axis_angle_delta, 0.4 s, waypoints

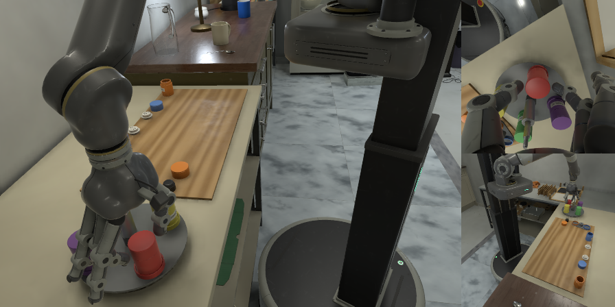R 195 604 103, 0 1 -100, 8 100 0, 56, tips 0 -41 175, 30 106 170, 0 38 178, -30 108 170. Base. Camera -182 800 533, 52 -64 -56, -81 -58 -8

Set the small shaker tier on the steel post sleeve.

position: 0.2 -0.1 3.1; gripper: 5.8; thumb: 0.0 -0.1 0.0; index: 0.0 1.8 -1.3; middle: 0.0 0.1 0.0; ring: 0.0 1.4 -1.0
base: 0.0 0.0 0.0
